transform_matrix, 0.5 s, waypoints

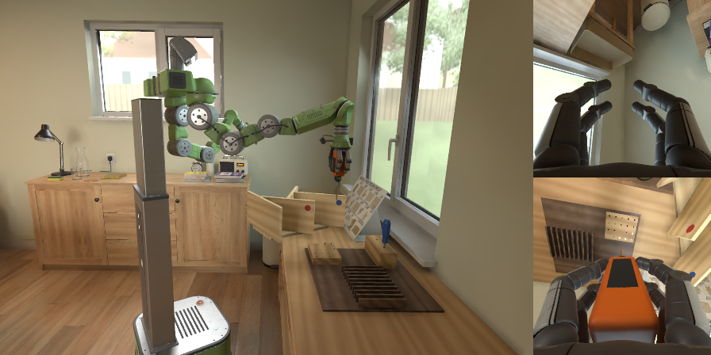R 560 -527 1134, 0 1 -100, 34 94 1, 35, tips 18 -25 145, 18 26 145, -18 26 146, -18 -25 146. L 628 354 1183, 75 16 -64, -21 98 0, 30, tips 18 23 147, 18 -23 146, -18 -23 146, -18 23 146. Base. Camera -354 -1478 1362, 50 84 -20, 86 -50 1
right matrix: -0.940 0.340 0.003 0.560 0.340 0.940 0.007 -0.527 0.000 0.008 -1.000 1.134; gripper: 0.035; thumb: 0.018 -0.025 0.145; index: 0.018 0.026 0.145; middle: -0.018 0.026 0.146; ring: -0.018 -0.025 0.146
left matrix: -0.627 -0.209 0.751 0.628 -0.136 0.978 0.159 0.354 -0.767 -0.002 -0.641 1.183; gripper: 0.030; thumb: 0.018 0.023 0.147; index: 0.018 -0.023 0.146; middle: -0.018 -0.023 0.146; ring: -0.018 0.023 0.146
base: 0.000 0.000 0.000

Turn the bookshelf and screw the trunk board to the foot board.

right matrix: -0.940 0.340 0.004 0.559 0.340 0.940 0.012 -0.532 0.000 0.012 -1.000 1.133; gripper: 0.020; thumb: 0.018 0.011 0.127; index: 0.018 -0.025 0.113; middle: -0.018 -0.026 0.113; ring: -0.018 0.025 0.115
left matrix: -0.626 -0.209 0.751 0.627 -0.133 0.978 0.162 0.348 -0.769 0.001 -0.640 1.186; gripper: 0.031; thumb: 0.018 0.023 0.146; index: 0.018 -0.024 0.146
